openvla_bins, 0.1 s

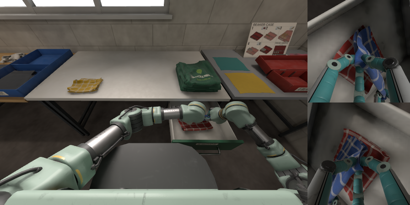R 367 100 683, 0 24 97, 0 97 -24, 3, tips 0 -13 146, 8 4 147, -7 2 148. L 209 100 684, 10 24 96, -2 -97 25, 4, tips 0 14 145, 7 -4 147, -8 -2 147. Base. Head 0 49. Camera 1341, 0 -66 -75

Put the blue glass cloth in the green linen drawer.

129 130 128 126 129 127 53 128 128 128 128 128 128 128 128 128 128 130 128 128 128 128 48 128 128 128 128 128 128 128 128 128 128 128 128 128 128
